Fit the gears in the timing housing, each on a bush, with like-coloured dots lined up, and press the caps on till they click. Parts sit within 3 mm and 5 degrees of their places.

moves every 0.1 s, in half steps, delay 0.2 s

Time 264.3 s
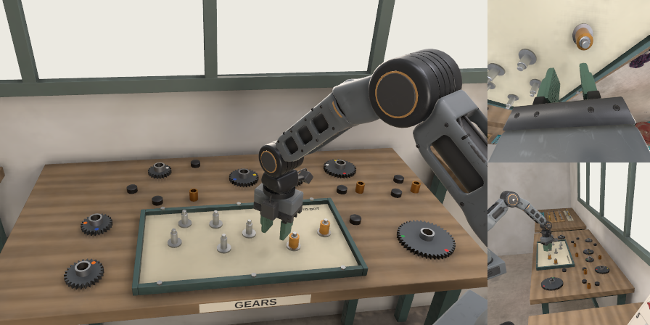C531 R522659444500600500583500445036e560553395

B552501528
B559502531
R498502500 B564502532
B568502534
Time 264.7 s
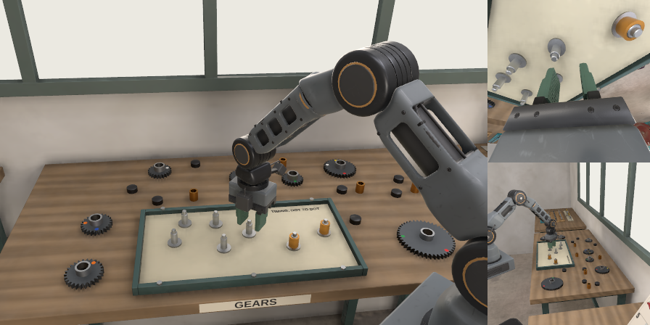C531 R504659452500600500586500450036e545553405

B568502532
B565502532
B560502530
B554502526
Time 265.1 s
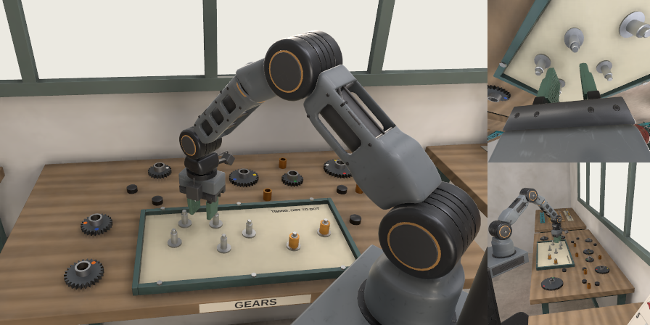C531 R475660463500600500591500458036e520553419

B545501521
B535501515
R504496501 B524501511
B512500506
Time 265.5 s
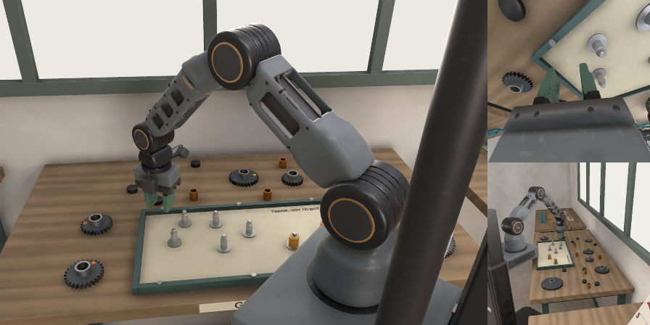C531 R450660469501600500594500466036e499553429

hold
hold
hold
R498502500
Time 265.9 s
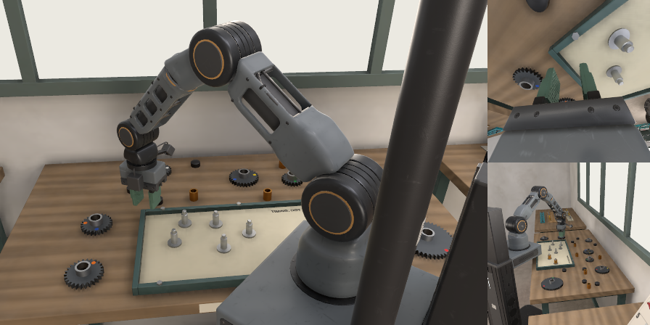C531 R443659471500600500595500468036e493553432

hold
hold
hold
R514474503
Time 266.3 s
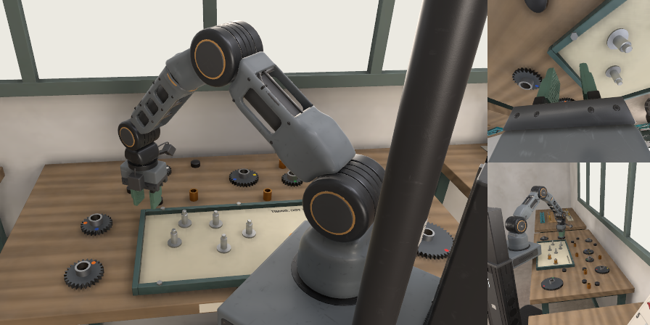C531 R443660470500600500595500468036e493553432

R533452508
R572456517
R609478525500500500504
R629492530
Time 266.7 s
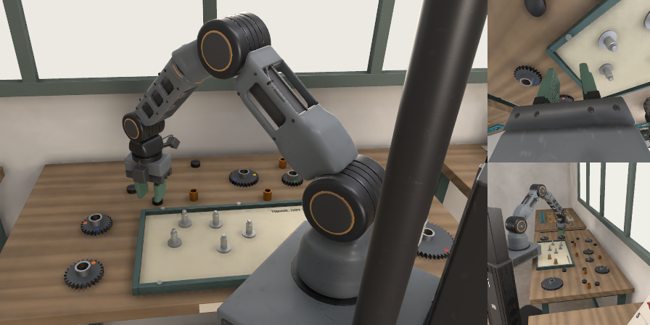C531 R448653471500600501595500468036e496549431

R633498529
R629502528
R631504528
R631506528
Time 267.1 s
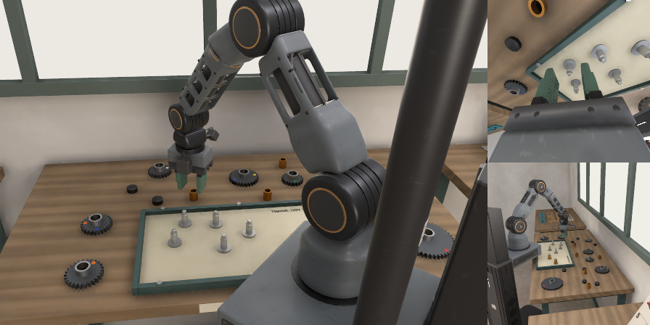C531 R474652477500600500595500468040e509540432

R633508529
R629508530
R631508530
R631508530
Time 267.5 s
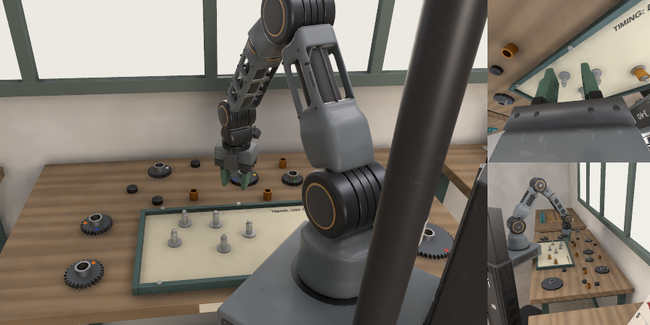C531 R501653483500600500595500468040e522536435

R631510530
R629512530
R631510530
R631510530
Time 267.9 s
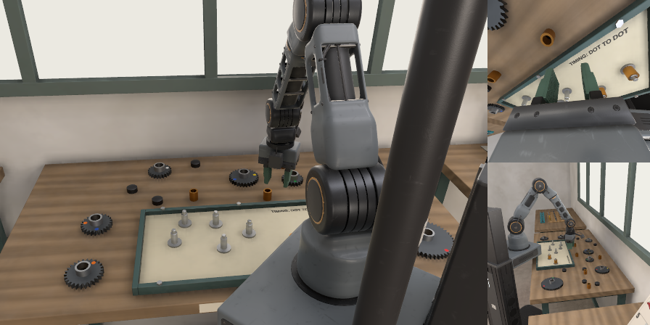C531 R529655489500600500595500468040e534536439

R631512530
R631512530
R631512530
R630512532
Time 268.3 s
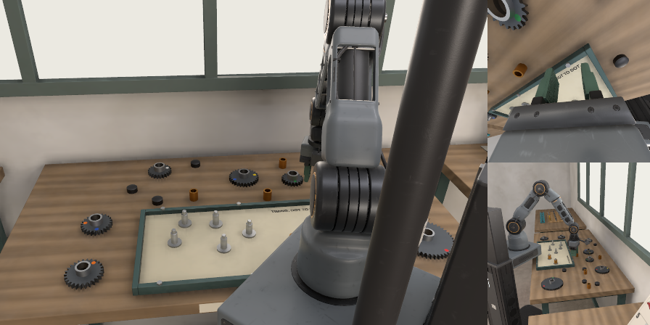C531 R556657495500600500595500468040e547539443

R632512533
R631512530
R633512531
R631512530
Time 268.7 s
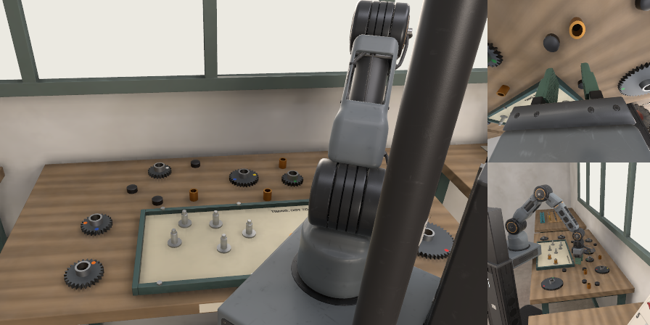C531 R583659501500600500595500468040e561545447

R630512532
R632512533
R627512529
R601510523
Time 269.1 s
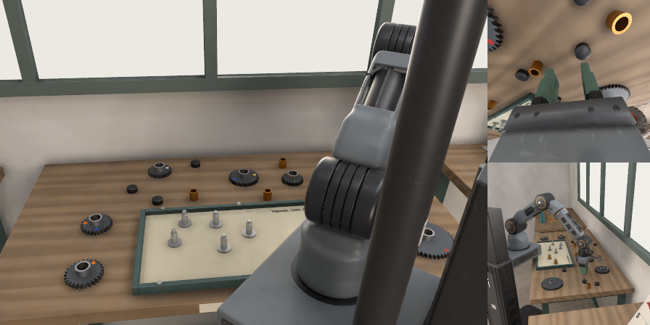C531 R610662507500600500595500468040e575556451

R572508517
R537504510
hold
hold
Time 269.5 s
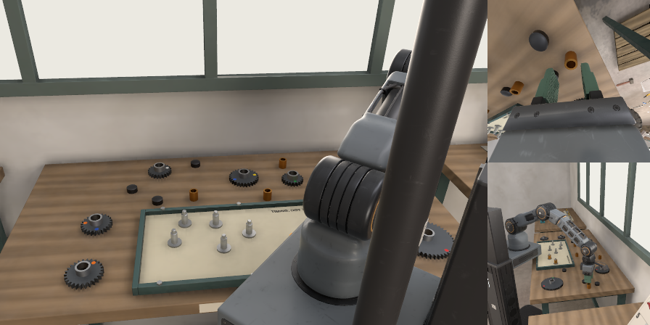C531 R629664511500600500595500468040e585569453

hold
R500520500500502500500
R500540500
R500550500
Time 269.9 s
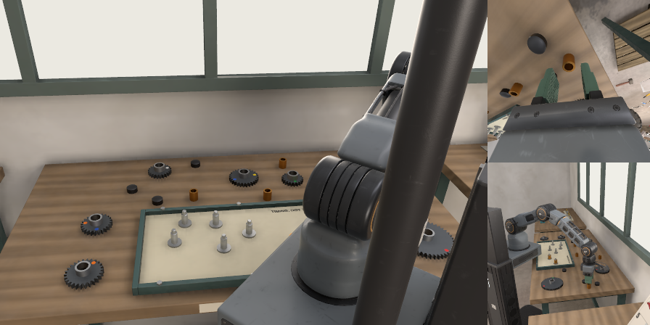C531 R630664511500600500595500468040e586570453

R500542500498500500460
R498528500
R500514500500500500500
R500504500
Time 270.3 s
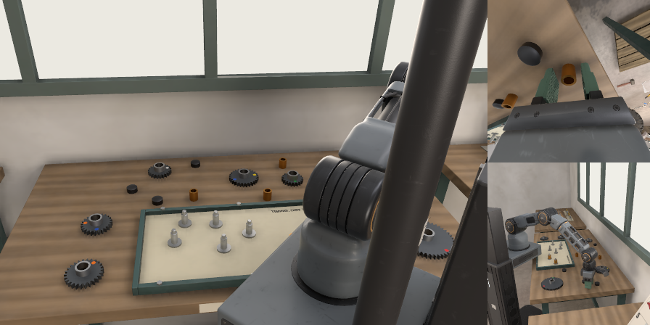C531 R630673511500600499594499467040e587576455

hold
hold
hold
R500500500
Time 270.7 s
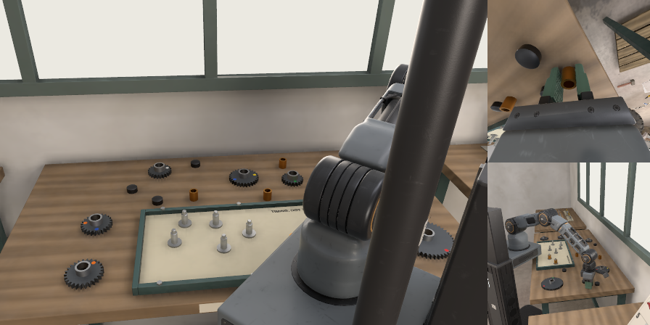C531 R630674511500600500594500467023e587577455

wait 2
R496468499
R483438494
R446432477
R406450462
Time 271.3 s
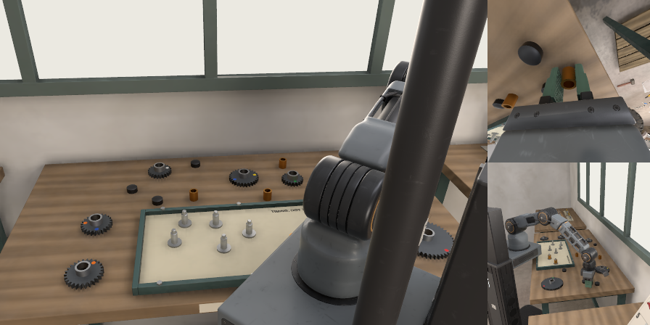C531 R629670511500600500594500467023e587576455

R381466454
R373478452
R372486452
R373490456
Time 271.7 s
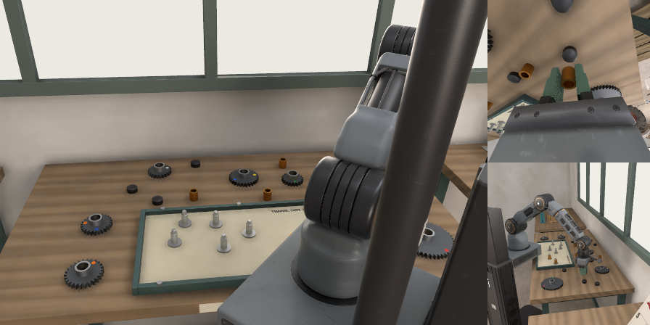C531 R609660503501600500594499467023e577557450

R371492456
R371492456
R371494454
R373496454
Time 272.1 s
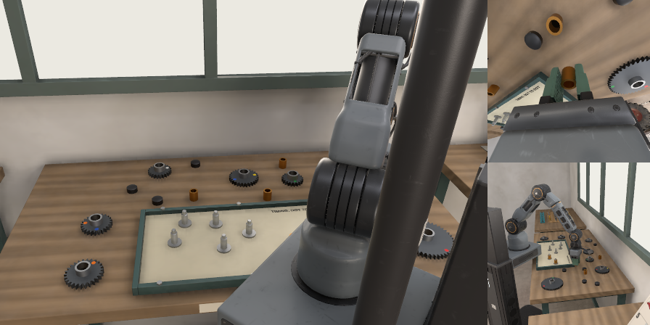C531 R583658494501600500594499467023e564544445

R373496454
R373496452
R372496448
R375498446498502501500
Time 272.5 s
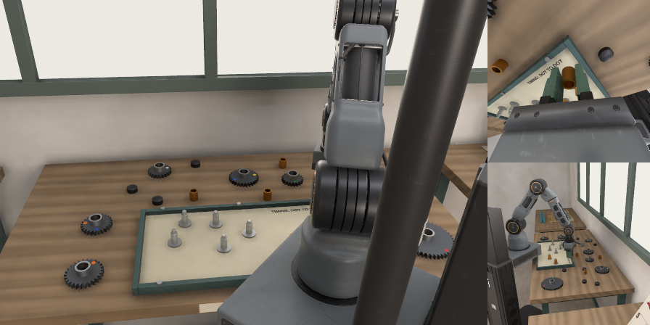C531 R556657484501600500594499467023e550537440

R378498443
R377498439500500502500
R381498436
R386500435
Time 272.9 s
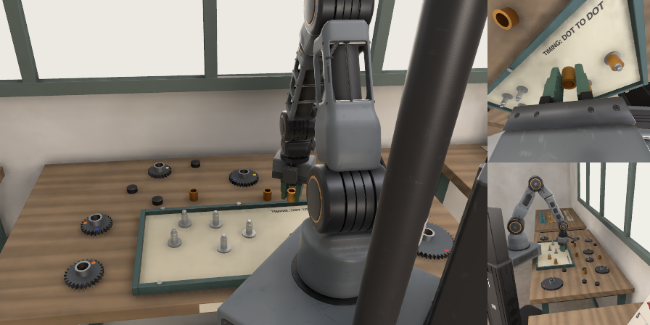C531 R530656473501600499594499466023e538532434

R408504444
R436506458
R468504480
hold
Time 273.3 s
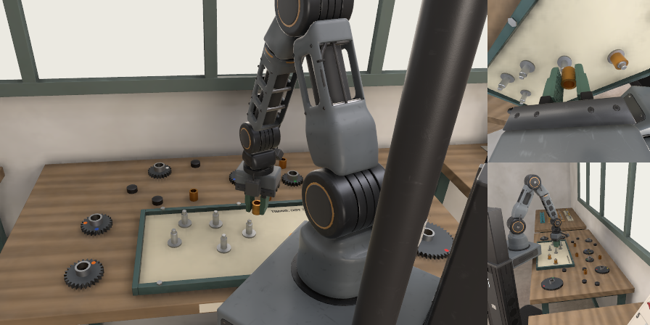C531 R509657460500600500594500466023e527531427

hold
hold
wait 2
R498512500
R497524497
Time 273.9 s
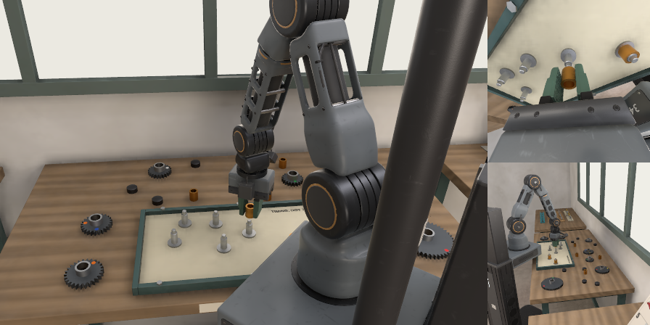C531 R507657459500600499594500466023e525531426

R497530497
R500524500
R500520500
R500516500
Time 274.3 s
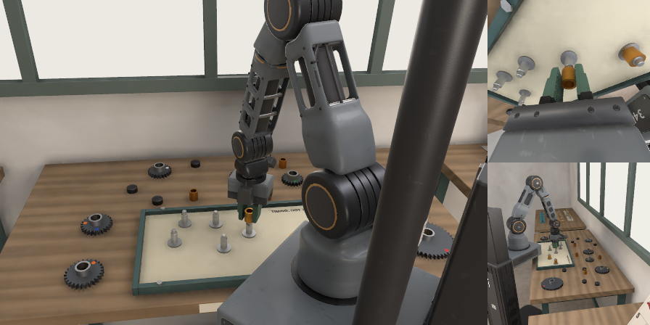C531 R506661458500600499594500466023e522533430

R500510500
hold
hold
hold
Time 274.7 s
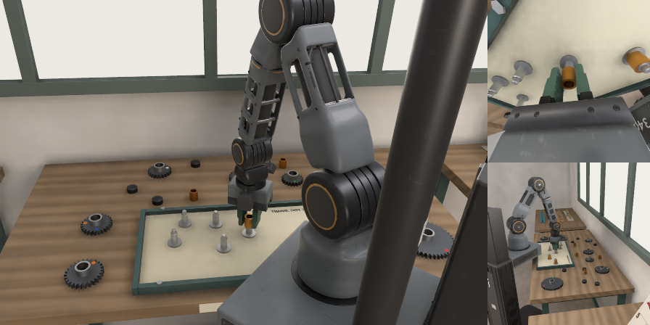C531 R506665458500600499594500466023e521535433

R500518500
R500534500500502500500
R500530500
R500516500500500500513
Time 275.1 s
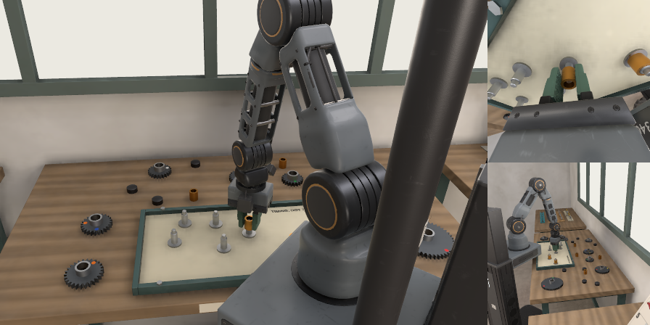C531 R506667458500600499594500466023e520536434

hold
hold
hold
R500500500
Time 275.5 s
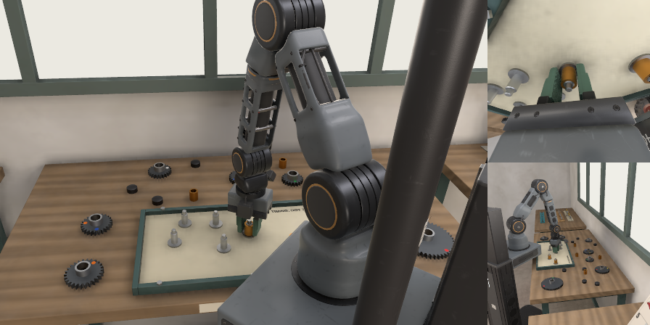C531 R506670458500600499594500466032e518539437

hold
hold
R500468500
R505436503500502500500
R531424517500510500500
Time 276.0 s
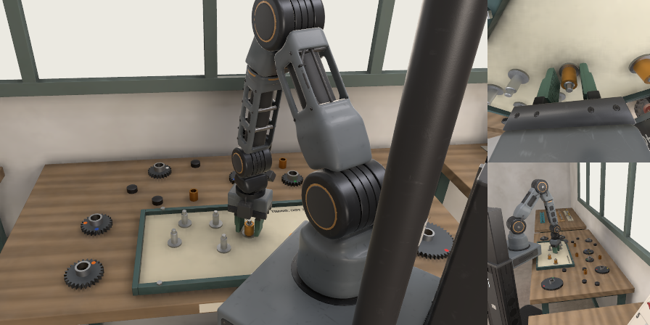C531 R506670458500600499594500466036e518539437

R561436539500516500504
R589460558500518500500
R604486567500520500500
R609502570500520498500
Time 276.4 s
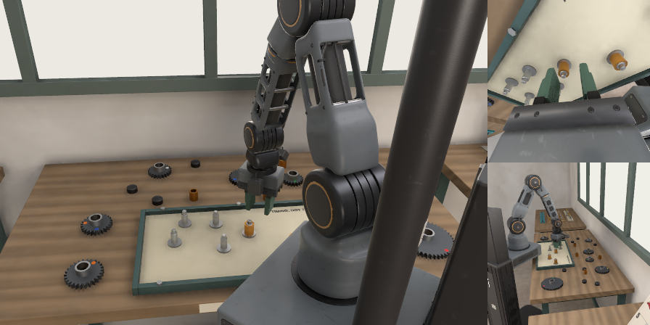C531 R515656464499600500591500459036e528531428

R611510571500520498500
R611514569500518498500
R613516569500520498500
R609518570500520498500
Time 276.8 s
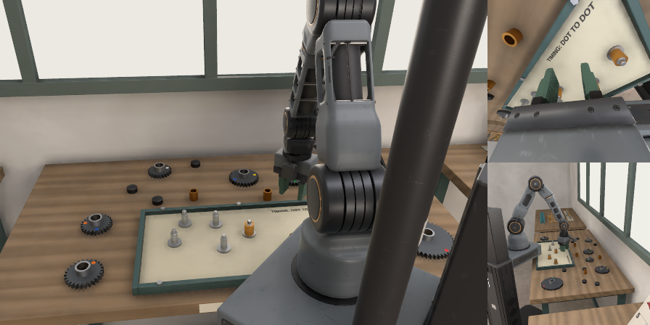C531 R537656478499600500584501446040e539532434

R609518570500518498500
R611518571500518498500
R611518569500520498500
R611520571500520498500
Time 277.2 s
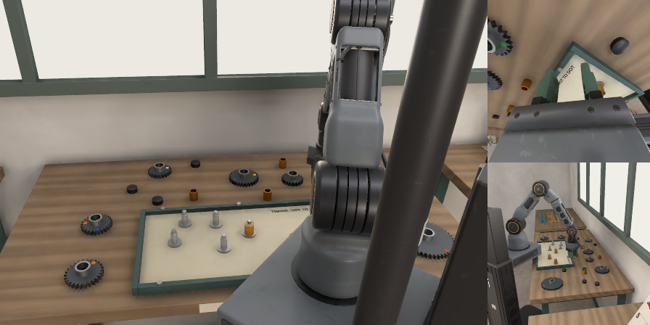C531 R560659493500600500576500435040e550539443

R607520568500518500500
R586516555500514500500
R561512539502512499500
R532506520
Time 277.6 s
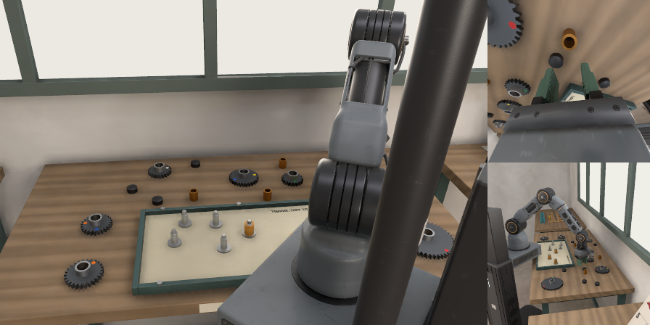C531 R583663507499600499567500426040e562550451

hold
hold
hold
R500520502
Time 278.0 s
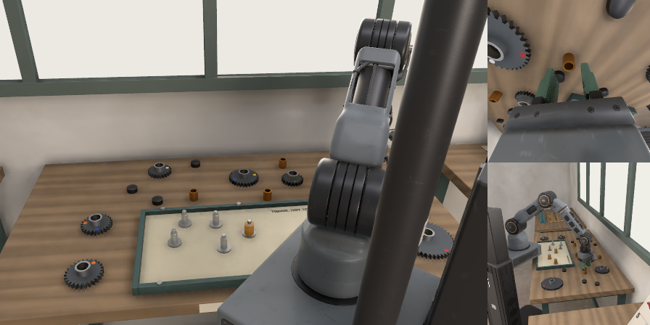C531 R589664510500600500564500423040e566554454

R500540502
R500550500
R500544500500500500460
R500530500
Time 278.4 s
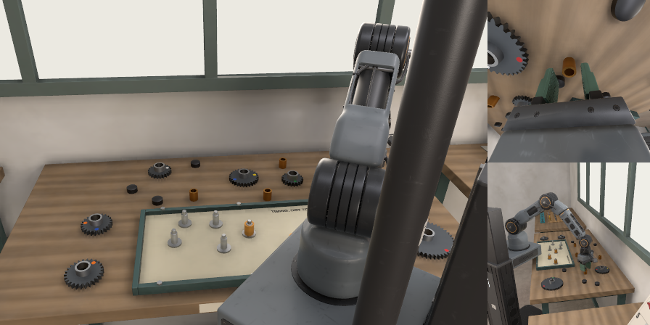C531 R588669510500600500564500423040e566557455

R500514500
hold
hold
hold
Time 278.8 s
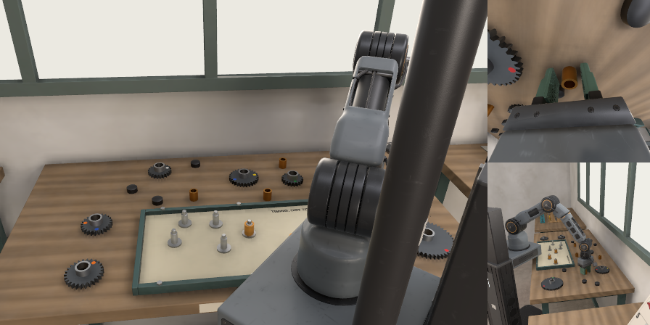C531 R588675510500600500564500423034e567561458

hold
hold
hold
R498468500500498500500
R489436493500496500500
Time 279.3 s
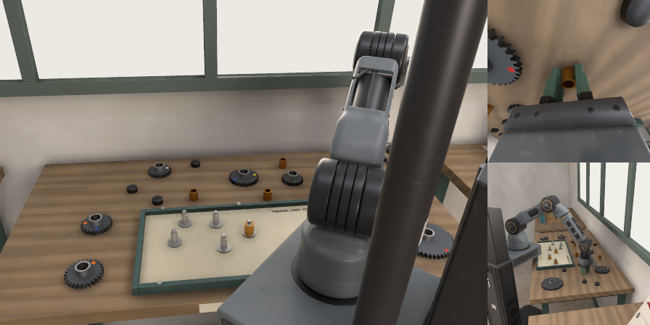C531 R588674510500600500564500423023e567561458

R457426472500492500500
R422438447500488500500
R400454434498486500500
R392470426498486501500
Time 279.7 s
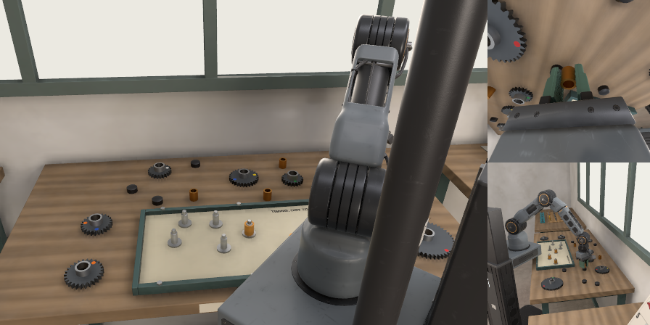C531 R583663506500600500567500426023e564553453

R390484425500488502500
R388488423500486502500
R388492423500486500500
R387494423500486500500
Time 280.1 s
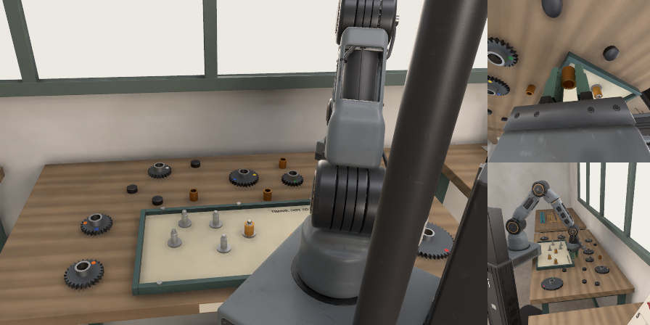C531 R560657491500600501574500433023e552539443

R386496424498486501500
R386496424498486501500
R390498425500486502500
R387498423500486502500
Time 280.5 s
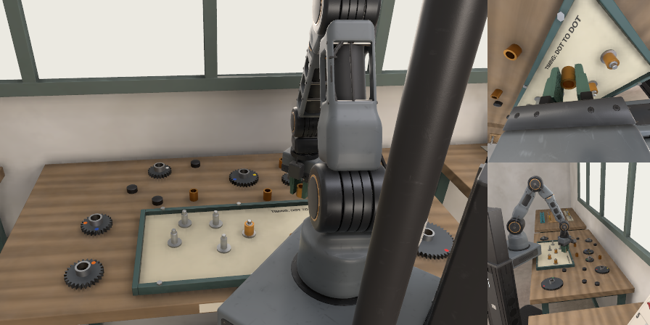C531 R537655476501600500580500441023e541533434

R388502423500486502500
R386506424500486500500
R388508425500488502500
R391508428498488501500
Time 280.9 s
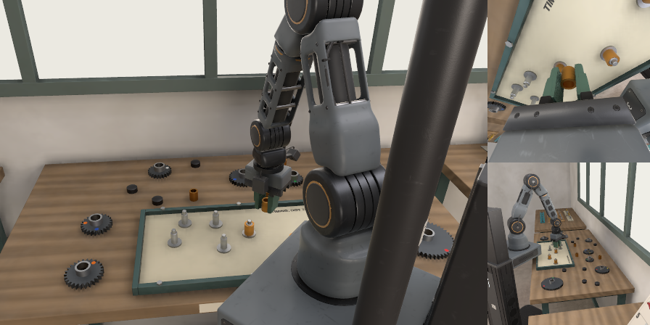C531 R514655460500600500586500449023e530530426

R415508441498490501500
R438508459500492502500
R468506480500496502500
R487502493
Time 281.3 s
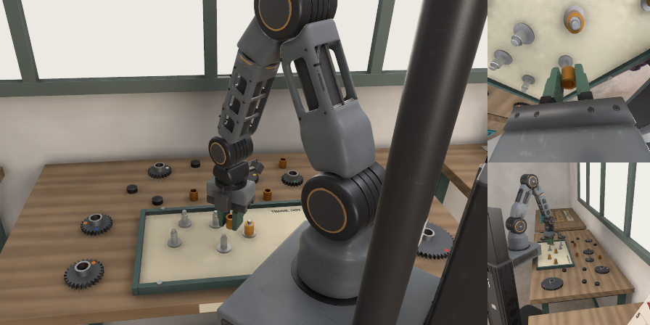C531 R494657446500600500590500456023e519530420

hold
hold
R500512500
R500524502
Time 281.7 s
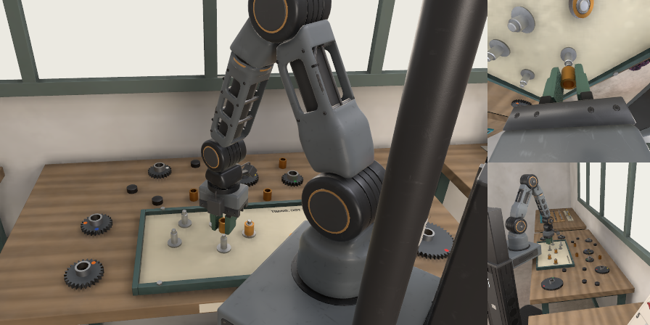C531 R491657444500600500590500457023e517531419

R500528502
R500524500
R500520500
R498516500
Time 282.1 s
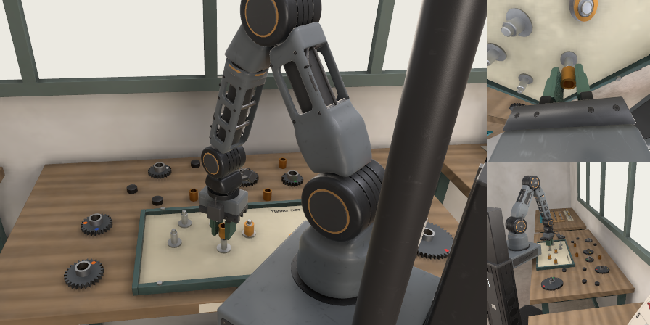C531 R491662445500600500590500457023e514533422

R500510500
hold
hold
hold
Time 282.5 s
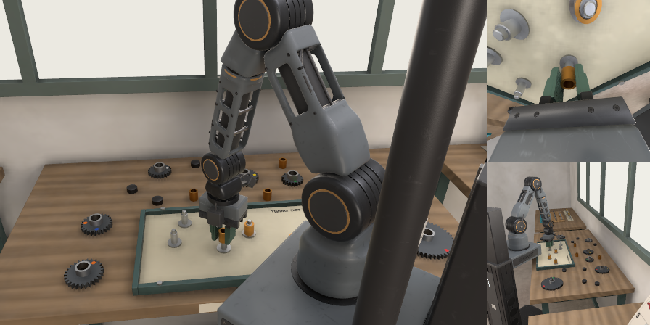C531 R491665445500600500590500457023e511535424

R500518500
R500534500
R500532500
R500516500500502500513
hold
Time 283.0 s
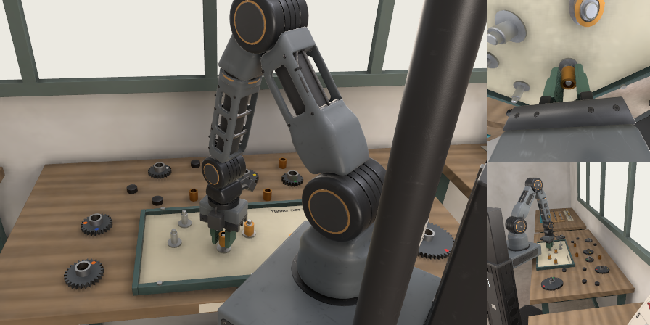C531 R491669445500600500590500457023e509538427

hold
hold
hold
hold
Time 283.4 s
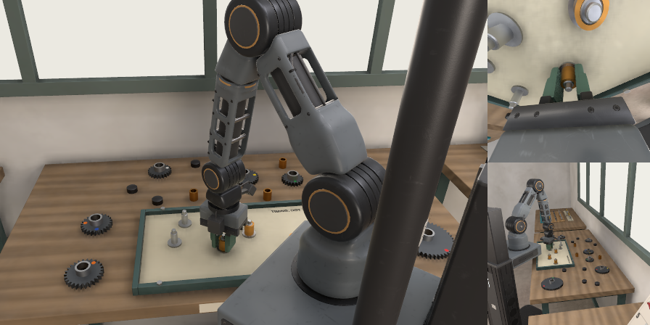C531 R491670445500600500590500456026e507539428

hold
hold
R500470500
R501440504
R513424524
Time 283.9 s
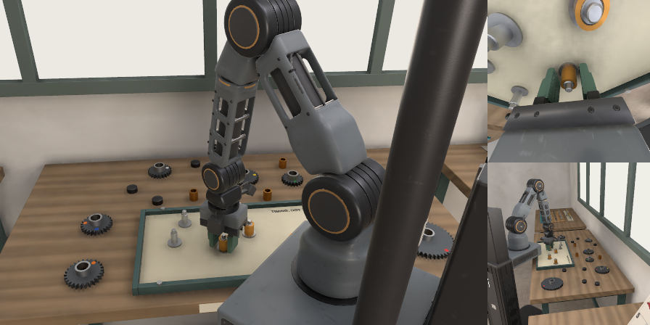C531 R491670445500600500590500456036e507539428

R528430549500500500504
R543454582
R553482598
R555502607
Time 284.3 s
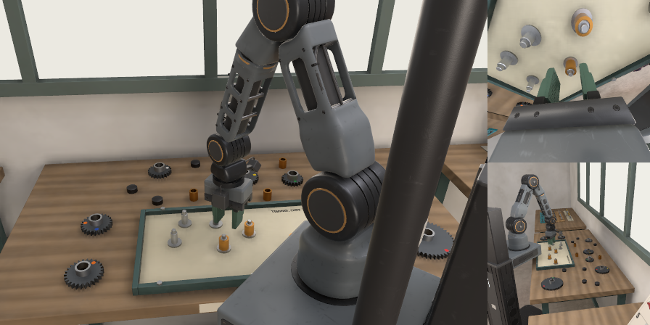C531 R495655452499600500590501456036e518531421

R555512607
R556522605
R556530605
R555534607
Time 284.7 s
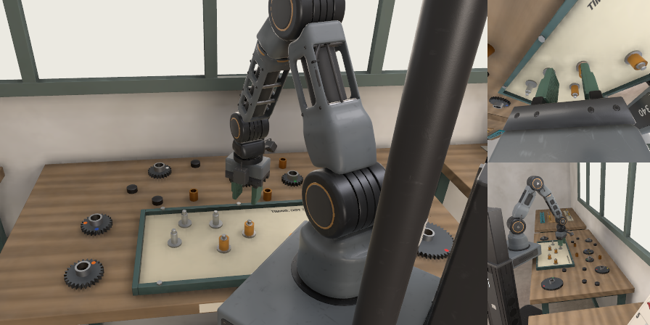C531 R506656473499600500590500456040e524533431

R554532603
R543526582
R530520556
R516512530
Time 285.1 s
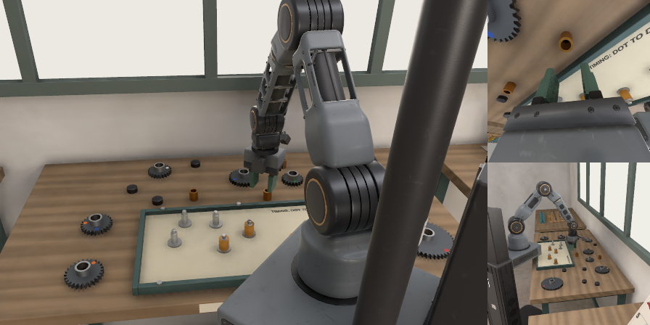C531 R518662495499600500590500456040e529542445

hold
hold
hold
R500520500
